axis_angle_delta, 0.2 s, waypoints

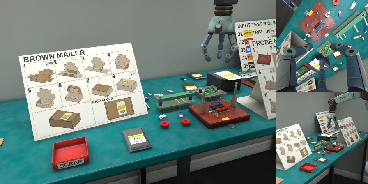R 438 -15 215, 1 1 -100, 95 30 1, 55, tips 0 -37 147, 30 17 147, -30 17 147. Base. Camera -232 486 424, 89 -24 -39, -28 -96 -5

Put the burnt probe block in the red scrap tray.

position: -3.5 2.1 -1.0; rotation: -0.01 0.01 1.00 40.6; gripper: 5.6; thumb: 0.0 0.1 0.0; index: 0.1 0.1 0.0; middle: -0.1 0.1 0.0
base: -0.1 0.0 0.0
